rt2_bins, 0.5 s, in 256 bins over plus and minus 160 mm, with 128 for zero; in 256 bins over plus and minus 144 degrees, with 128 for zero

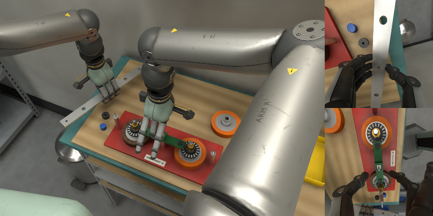R 497 -135 146, 0 1 -100, -96 26 0, 47, tips 0 -34 145, 23 103 129, 0 31 146, -23 103 129. L 652 96 72, -1 0 -100, 59 81 0, 26, tips 0 22 144, 23 -21 147, 0 -21 146, -23 -21 146. Base. Camera 80 -229 838, 57 12 -82, 16 -99 -4

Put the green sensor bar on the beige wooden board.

0 128 128 96 128 128 128 195 128 134 128 128 128 128 128 123 128 128 128 128 128 128 128 128 128 128 232 128 129 129 128 128 128 128 128 128 128 128 128 128 128 128
